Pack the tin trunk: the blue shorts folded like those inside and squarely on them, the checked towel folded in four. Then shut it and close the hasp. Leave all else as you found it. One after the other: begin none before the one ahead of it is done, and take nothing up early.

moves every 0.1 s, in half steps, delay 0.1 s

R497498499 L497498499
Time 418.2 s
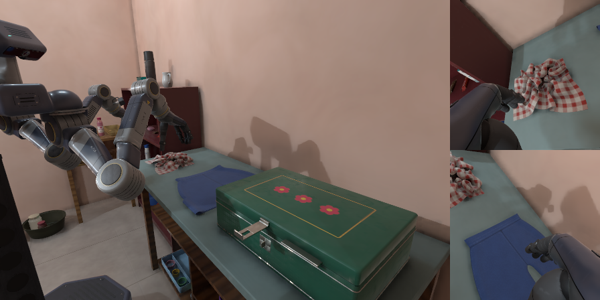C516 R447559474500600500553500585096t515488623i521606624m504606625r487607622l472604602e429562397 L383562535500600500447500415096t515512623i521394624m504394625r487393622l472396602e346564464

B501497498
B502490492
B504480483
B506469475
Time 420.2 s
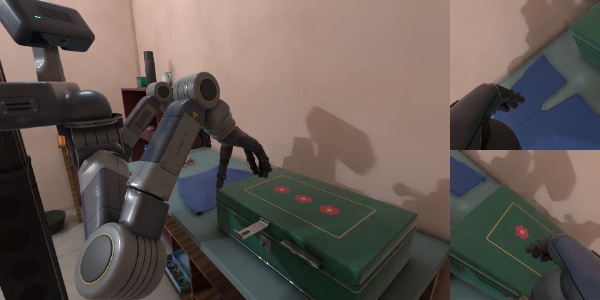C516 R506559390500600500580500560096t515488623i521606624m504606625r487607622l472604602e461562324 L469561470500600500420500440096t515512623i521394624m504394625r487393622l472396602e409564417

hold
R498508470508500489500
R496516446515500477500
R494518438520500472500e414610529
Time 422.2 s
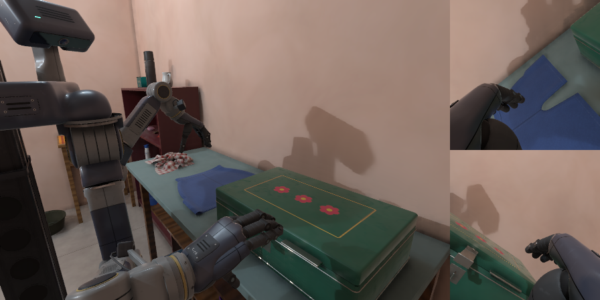C516 R508575343562564545552423537096t515488623i521606624m504606625r487607622l472604602e438606363 L469561470500600500420500441096t515512623i521394624m504394625r487393622l472396602e409564417

hold
R496496500
hold
hold
hold
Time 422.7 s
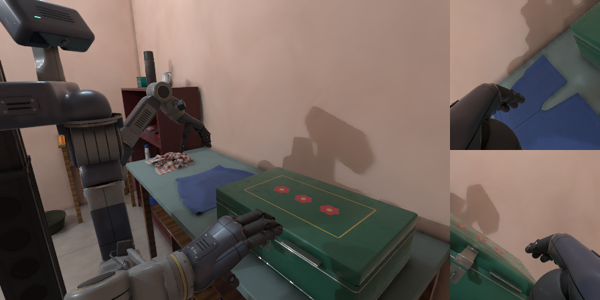C516 R508575343562564545552423537096t515488623i521606624m504606625r487607622l472604602e438605363 L469561470500600500420500441096t515512623i521394624m504394625r487393622l472396602e409564417

R496498502
R495498503 L496500502 B500499500
R494498505 L494500505 B500498500
R494498505 L492498506 B500496500
R493498508 L493498508 B500495500
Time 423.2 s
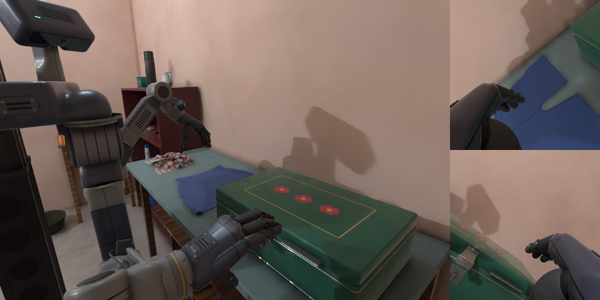C516 R508575343562564545552423537096t515488623i521606624m504606625r487607622l472604602e439606363 L469562470500600500420500441096t515512623i521394624m504394625r487393622l472396602e409564417

R492500511 L491498509 B500494500
R490500512 L488500512 B500493500
R486498513 L487500515 B500492500
R487498515 L487498515 B500491499
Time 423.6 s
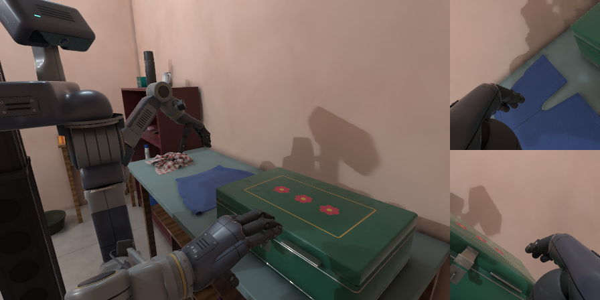C516 R508575343562564545552423537096t515488623i521606624m504606625r487607622l472604602e439607363 L469562470500600500419500441096t515512623i521394624m504394625r487393622l472396602e412564415

R486498518 L486498516 B500490499
R485498519 L485498519 B500489500
R483498520 L484500521 B500488500
R484498521 L482500522 B500487500
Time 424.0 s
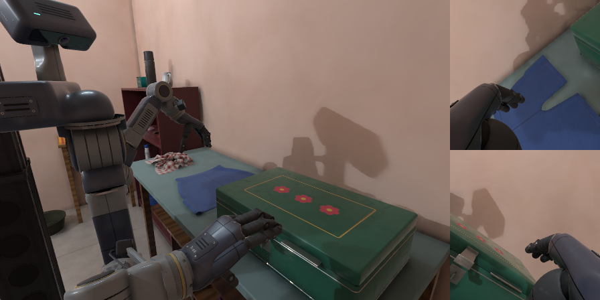C516 R508575343562564545552423537096t515488623i521606624m504606625r487607622l472604602e440608362 L469562470500600500419500441096t515512623i521394624m504394625r487393622l472396602e416564412

R483498524 L479500521 B500487499
R483498524 L480498523 B500486499
R481498525 L481498525 B500485500
R481500525 L479498526e509492505 B500485500
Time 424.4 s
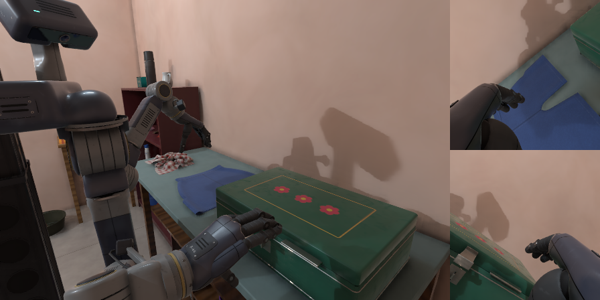C516 R508574343562564545552423537096t515488623i521606624m504606625r487607622l472604602e441609362 L469561470500600500419500441096t515512623i521394624m504394625r487393622l472396602e422564409

R479500526 L479500526 B500485499
R477498527 L477500527500498500500 B500484499
R478498528 L477500527 B500483500
R480498528 L477498527 B500483500
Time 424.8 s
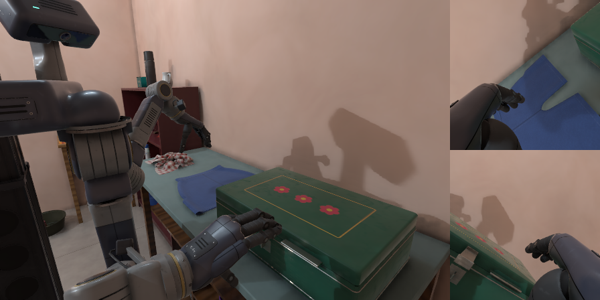C516 R508575343562564545552423537096t515488623i521606624m504606625r487607622l472604602e441610362 L469562470500600500420500440096t515512623i521394624m504394625r487393622l472396602e428563405

R480498528500498500500 L478498528 B500483499
R478498528 L478500528 B499483499
R478500528 L476500529 B499484500
R477500527 L476498528 B500484500
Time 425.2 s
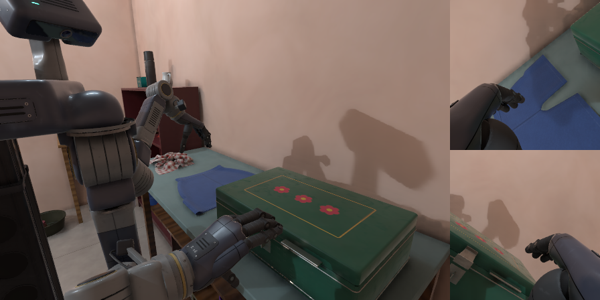C516 R508575343562564545552423537096t515488623i521606624m504606625r487607622l472604602e442610361 L469562470500600500420500441096t515512623i521394624m504394625r487393622l472396602e435562402

R477498527 L477498527 B500484499
R480498528 L479500526e513488509 B500484499
R481500525 L479500526 B500484500
R481498525 L479498526 B500484500
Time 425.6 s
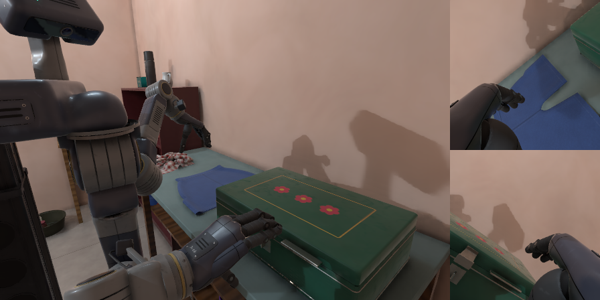C516 R508575343562564545552423537096t515488623i521606624m504606625r487607622l472604602e442610361 L469561470500600500420500441096t515512623i521394624m504394625r487393622l472396602e443560400

R481498525 L481498525 B500485499
R480498523 L480500523 B500486499
R482498522 L480500523 B500487500
R484498521 L481500520 B500488500
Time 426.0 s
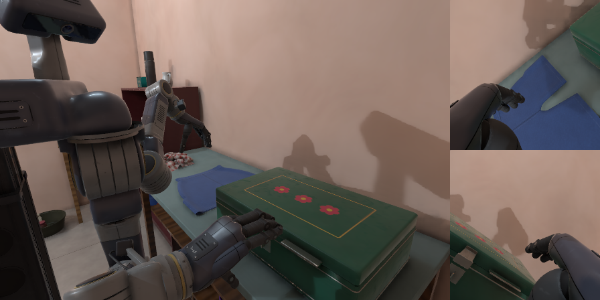C516 R508575343562564545552423537096t515488623i521606624m504606625r487607622l472604602e443609362 L469561470500600500419500441096t515512623i521394624m504394625r487393622l472396602e450558399

R485500519 L483500520 B500488500
R485500519 L485498519 B500489500
R486498516 L487498515 B500490500
R487498515 L487500515 B500491499
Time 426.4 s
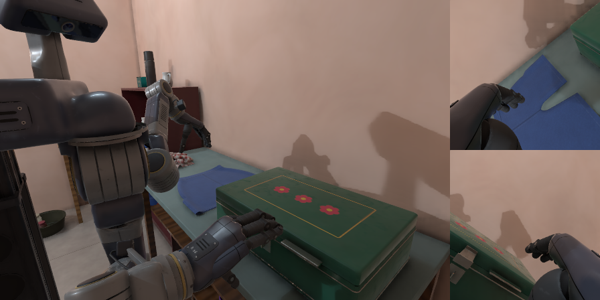C516 R508575342562564545552423537096t515488623i521606624m504606625r487607622l472604602e443607363 L469561469500600500419500441096t515512623i521394624m504394625r487393622l472396602e455557398

R489498514 L486500513 B500492499
R490500512 L490498512 B500493500
R491500509 L491498509 B500494500
R493498508 L492500506 B500496500
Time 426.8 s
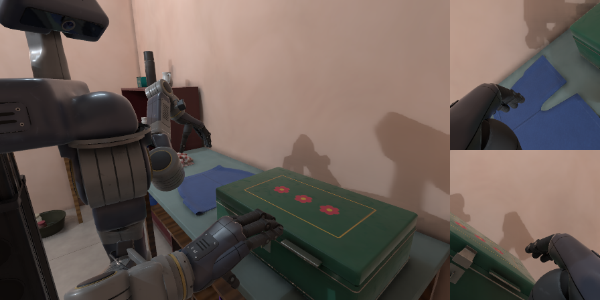C516 R508575342562564545552423537096t515488623i521606624m504606625r487607622l472604602e443606364 L469561469500600500419500441096t515512623i521394624m504394625r487393622l472396602e458556398

R494498505 L494500505 B500497500
R494498505 L494500505
hold
hold
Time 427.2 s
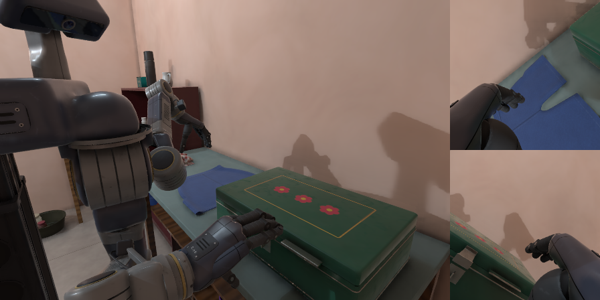C516 R508575343562564545553423537096t515488623i521606624m504606625r487607622l472604602e443606365 L469561469500600500419500441096t515512623i521394624m504394625r487393622l472396602e459556398

R502502504504500494500t500502501i500498501m500498500r500498500l500498501
R508508507506500490500t500504501m500499500r500494500l500496502
R511510508506500490500t500514503i500493502m500496500e471486519
R510510506506500490500t500505501i500494501m500495500r500495500l500499501e469488515
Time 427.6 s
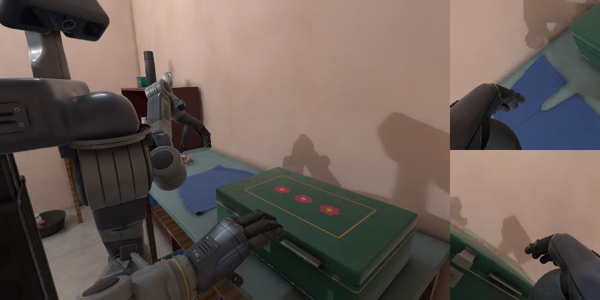C516 R510576344566559547548419534095t515494625i521602625m504604625r488601622l472601604e439604368 L469562470500600500419500441096t515512623i521394624m504394625r487393622l472396602e459556398

R510510506508500489500t500503500i500495500m500495500r500496500e471488514
R510510506508500489500t500501499i500497499m500495500r500495500l500497502e476488514
R510510506508500489500i500497499m500495500r500495500e480488514
R511510508508502489500t500503500i500495500m500495500r500495500l500495503
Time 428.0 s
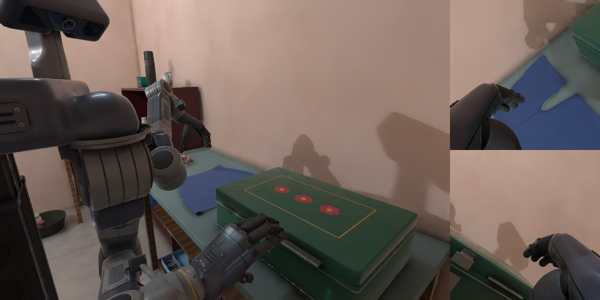C516 R513578346570550551541413529082t515499625i521595625m504597625r488595622l472598606e434601371 L469561470500600500419500441096t515512623i521394624m504394625r487393622l472396602e459556398

R511510508506500490500t500504500i500494500m500495500r500495500l500497501
R508510507506500490500t500504500i500494500m500495500r500495500l501496502
R510510506507500488500t500504500i500495500m500495500r500495500l500495502
R511510508507500488500t500504500i500494500m500495500r500495500l500495501
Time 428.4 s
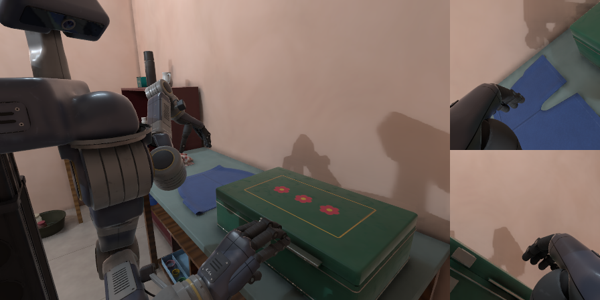C516 R516580347574542553534409524072t515503625i521588625m504591625r488589622l472592608e431599373 L469562470500600500419500441096t515512623i521394624m504394625r487393622l472396602e459556398

R511510508508500489500t500504500m500495500r500495500
R510510506506500490500t500507500i500495500m500495500r500495500l500495500
R510510506506500490500t500504500i500496500m500495500r500495500l500495500
R511510508508500489500t500507500i500495500m500495500r500495500l500495500
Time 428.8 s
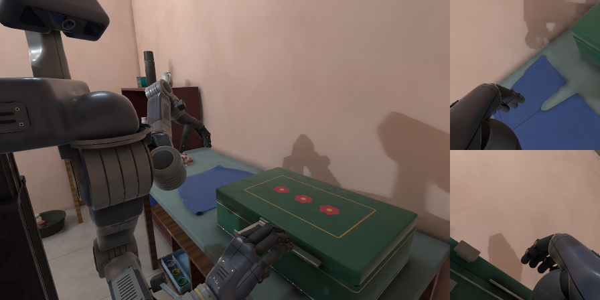C516 R519582349577533555527406519059t515509625i521582625m504585625r488583622l473584609e430598374 L469562470500600500419500441096t515512623i521394624m504394625r487393622l472396602e459556398

R511510508508500489500t500504500i500495500m500495500r500495500l500495500
R510510506506500490500t500507500i500495500m500495500r500495500l500495500
R510510506506500490500t500504500i500495500m500495500r500495500l500495500
R511510508508500489500t500507500i500495500m500495500r500495500l500495500
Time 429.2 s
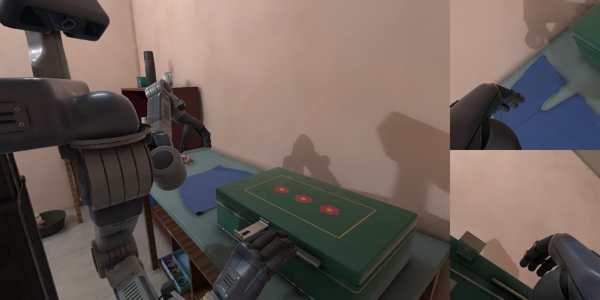C516 R522585351579523557518403513045t515517625i521575625m504577625r488575622l473577609e430599373 L469562470500600500419500441096t515512623i521394624m504394625r487393622l472396602e459556398

R511510508508500489500t500504500i500495500m500495500r500495500l500495500
R511510508508500489500t500508500i500495500m500495500r500495500l500495500
R510510506505500488500t500504500i500495500m500495500r500495500l500495500
R510510506506500490500t500505500m500495500r500496500
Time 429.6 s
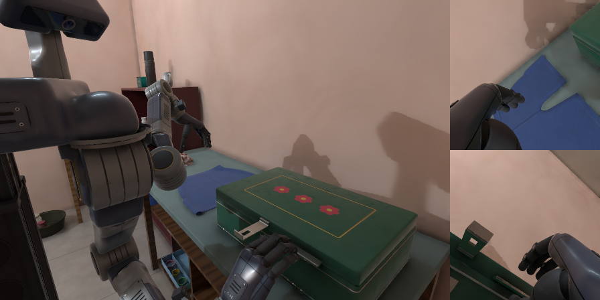C516 R524586353580514558511401508032t515523625i521569625m504572625r488570622l472571609e430599372 L469562470500600500419500441096t515512623i521394624m504394625r487393622l472396602e459556398

Rt500501500i500499500m500498500
Rt500509498i500496499m500498499
R498498501t500502500i500499500m500498500
Rt500506499i500498500
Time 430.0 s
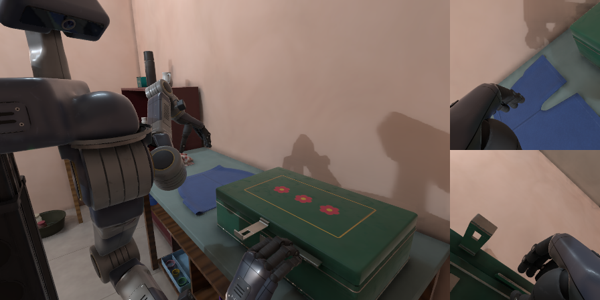C516 R525587354581511558509401506023t515529624i521565625m504568625r488567622l472570609e431600372 L469562470500600500419500441096t515512623i521394624m504394625r487393622l472396602e459556398

R500500500499500498500t500498501i500501501m500498501r500499500l500499500
R505500506501500497500m500499500
R512498512t500498500r500499500l500499500
R515498513501500497500i500499500m500499500l500499500
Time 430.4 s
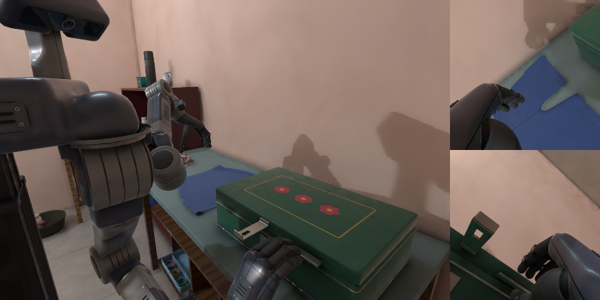C516 R527587355581510558508400506024t515528625i521566626m504566625r488566622l472569609e431600371 L469562470500600500419500441096t515512623i521394624m504394625r487393622l472396602e459556398

R517498512503500496500t500501500i500498500r500499500l500499500
R517500512t500506499i500496499m500499500l500499500
R514500511501500497500t499500500i500499500
R506498508t500499500m500499500
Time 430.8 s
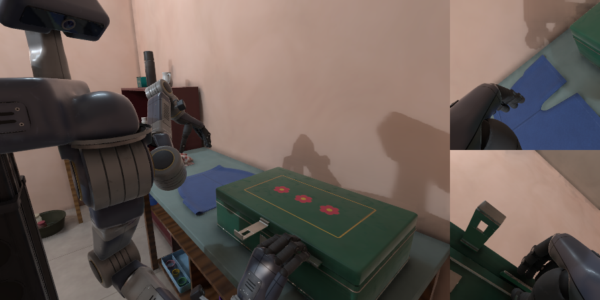C516 R531587358581507559506400504019t515531624i521563625m504566625r488566622l472568609e431601369 L469562470500600500419500441096t515512623i521394624m504394625r487393622l472396602e459556398

R501498502
Ri500502500
Rt500503500i500496500m500496500r500496500l500496500
Rt500504500m500495500r500495500l500495500
Rt500504500i500495500m500495500r500495500l500495500
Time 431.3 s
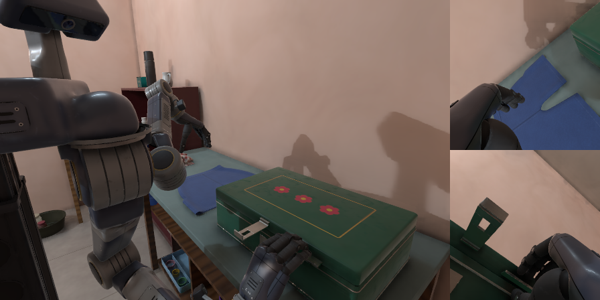C516 R531587358581507559506400504015t515531624i521561625m504562626r488562622l472564609e431601369 L469561470500600500419500441096t515512623i521394624m504394625r487393622l472396602e459556398

Rt500504500i500495500m500495500r500495500l500495500
R498500501t500504500i500495500m500495500r500495500l500495500
Rt500504500i500495500m500494500r500495500l500495500
Rt500504500i500495500m500494500r500495500l500495500
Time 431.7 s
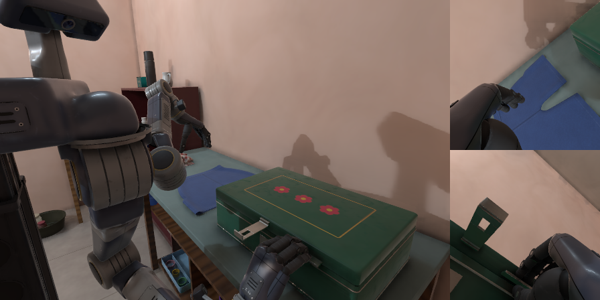C516 R531587358581507558506400504006t515535624i521555626m504556626r488557622l472559609e431601369 L469562470500600500419500441096t515512623i521394624m504394625r487393622l472396602e459556398

Rt499504500i500499499r500495500l501495500
Rt499502500i500500499m500500499
Rt500506498i500495498m500497498r500499499l500494500
Rt502512495i500491497m500495497r500497499
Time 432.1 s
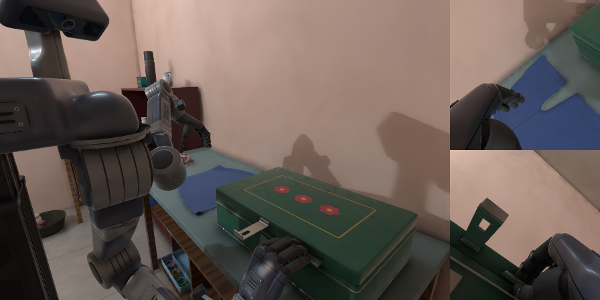C516 R531587358581507558506400505002t515538624i521554625m504554626r488553622l472552609e431601369 L469562470500600500419500441096t515512623i521394624m504394625r487393622l472396602e459556398

Rt502516493i499489496m500493497
Rt502515494r500497499
Rr501496498
Ri500491497
R499498498
R499490498499500503500
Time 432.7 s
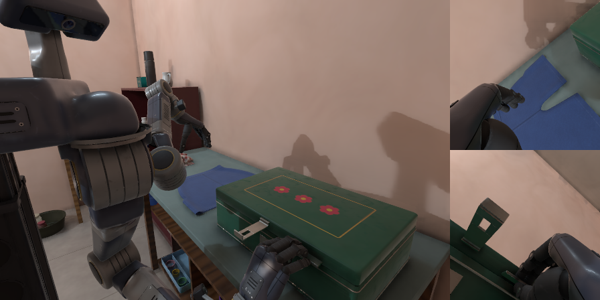C516 R531587358581507558505400505000t515538624i521553625m504553625r488553622l472549609e431601369 L469562470500600500419500441096t515512623i521394624m504394625r487393622l472396602e459556398

R500478500496502506500
R500462500495502507500m500496498r500499499
R501450502494500510500
R504442503493500512500
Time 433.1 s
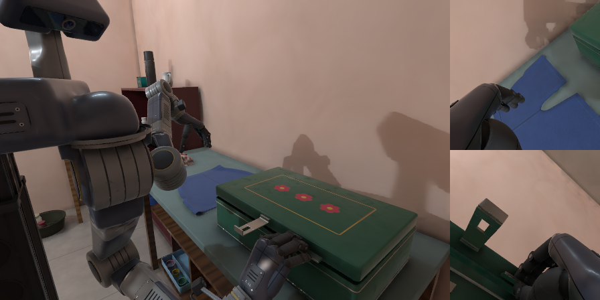C516 R532580358580515558512401509000t516537624i522551625m504552625r488552621l472549609e430600370 L469562470500600500419500441096t515512623i521394624m504394625r487393622l472396602e459556398

R505438506489500514500
R511432508487500515500
R514428511488500517500
R518424514487500520500
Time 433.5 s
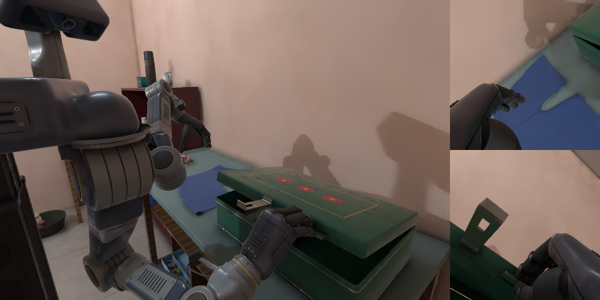C516 R534568360578528556522404517000t516537624i522551625m503552625r488552621l472549609e432603364 L469561470500600500419500441096t515512623i521394624m504394625r487393622l472396602e459556398

R524420517487500520500
R528422520487500520500
R530426521487502520500
R534430524488502517500
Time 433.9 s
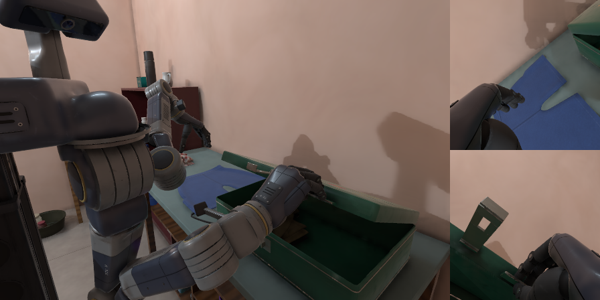C516 R540550364571547552538412528000t516537624i522551625m503552625r488552621l472549609e451610343 L469561470500600500419500441096t515512623i521394624m504394625r487393622l472396602e459556398

R536434524488502517500
R540438527489502519500e666452407
R544438530489502519500e665430433
R536454523491502513500
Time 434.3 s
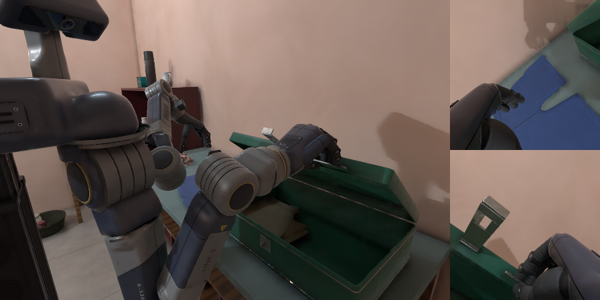C516 R548537370564561546549421536000t516537624i522551625m503552625r488552621l472549609e486600322 L469561469500600500419500441096t515512623i521394624m504394625r487393622l472396602e459556398

R516480510
hold
hold
R504498500501500502500t501517494m501497499
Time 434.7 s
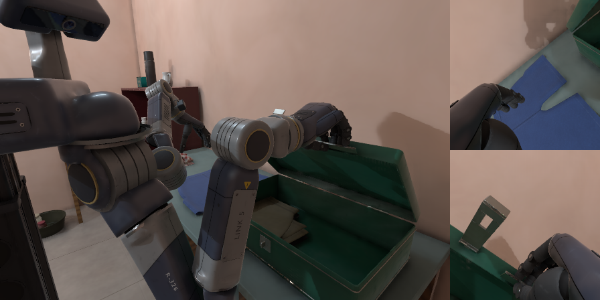C516 R550534371563563545551423537000t516537624i522551625m503552625r488553621l472549609e493596320 L469562470500600500419500441096t515512623i521394624m504394625r487393622l472396602e459556398

R524478513495500509500
R544458527488500517500
R556450537486500520500
R560454540486502520500
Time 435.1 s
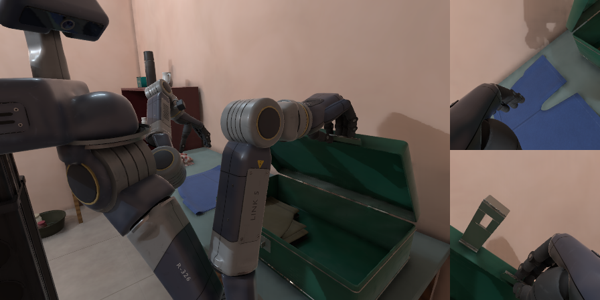C516 R555527376557570542557429542000t516538624i522552625m504552626r487553621l472549609e510580319 L469561470500600500419500441096t515512623i521394624m504394625r487393622l472396602e459556398

R562458541487502520500
R565464542487502520500
R567470541486500520500
R568474543487500520500
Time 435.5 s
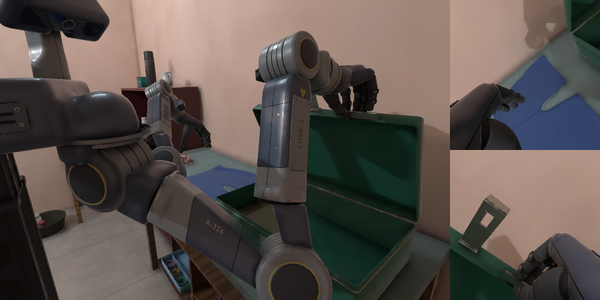C516 R568518385547582533566443548000t516538624i522552625m504553626r487553621l472549609e523559324 L469562470500600500419500441096t515512623i521394624m504394625r487393622l472396602e459556398

R570480544488502517500e527426533
R570486544488502517500
R568494538490502516500
R564498535491500513500
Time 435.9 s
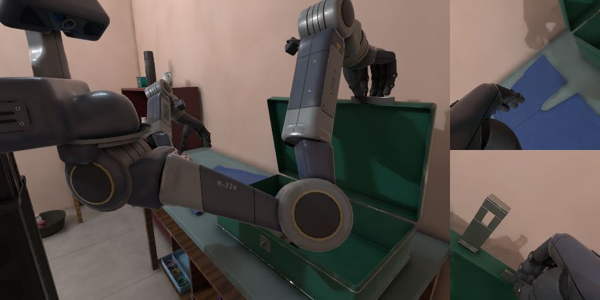C516 R582513396535590525573457553000t516539624i522552625m504553626r487554622l472549609e529543333 L469562470500600500419500441096t515512623i521394624m504394625r487393622l472396602e459556398

R561504533491500513500
R556508528493502512500
R550510525492502511500t500515494i498490496m500495497r501495498
R543512519494502510500
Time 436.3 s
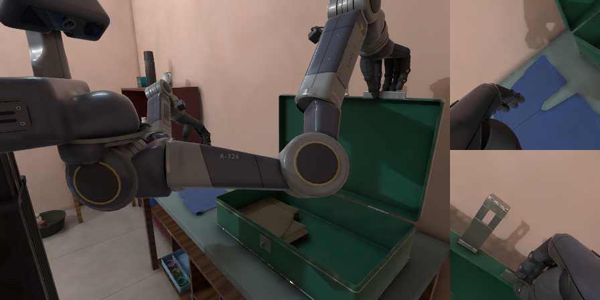C516 R594512405526595519577468556000t516539624i521553626m504553626r487555622l472549609e530531343 L469562470500600500419500441096t515512623i521394624m504394625r487393622l472396602e459556398

R529512508
R513512496
hold
hold
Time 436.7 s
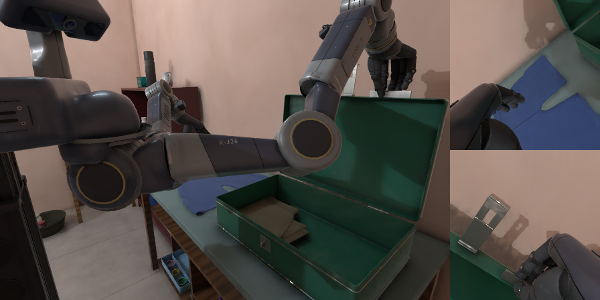C516 R597512407524595518577470556000t516539623i520553626m504554626r488555622l472549609e529528346 L469562470500600500419500441096t515512623i521394624m504394625r487393622l472396602e459556398

R515506504497502504500
R527500518495502504500
R528500520495500504500
R522500514497500504500
